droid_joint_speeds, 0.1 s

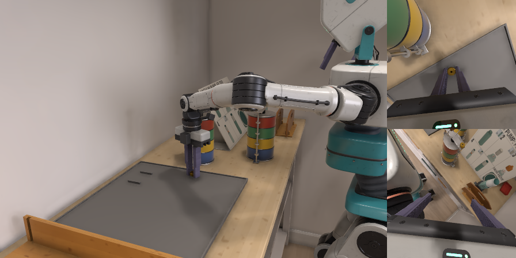R joints 127 76 -46 132 -35 115 26, 198 -265 1198, 34 20 -92, 78 -61 15, 128. L joints 105 47 -120 81 -76 74 -71, 531 327 882, 0 0 -100, -98 19 0, 25. Torso joints 345. Base. Camera -54 1204 1376, 53 -80 -30, -84 -55 -2

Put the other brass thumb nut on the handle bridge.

[0.00, 0.01, 0.00, 0.00, 0.01, 0.00, 0.00, 0.00, 0.10, 0.02, 0.04, 0.02, 0.03, 0.11, 0.00, 1.00, 0.001, 0.000, 0.000, 0.00]
